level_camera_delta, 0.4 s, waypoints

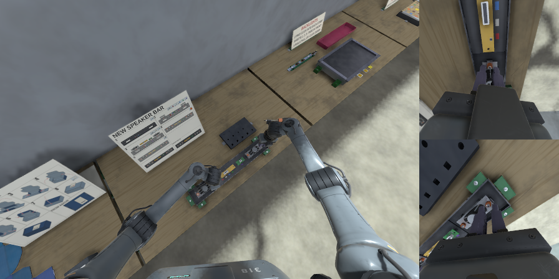R 328 885 327, 0 100 0, 100 0 9, 16. L 14 887 97, 0 100 -1, 37 -1 -93, 16. Base. Head -4 68. Camera 945, 0 93 38, 100 0 0

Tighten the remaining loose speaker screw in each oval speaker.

R497507504500419500500 L499505498501413500500 B500500500
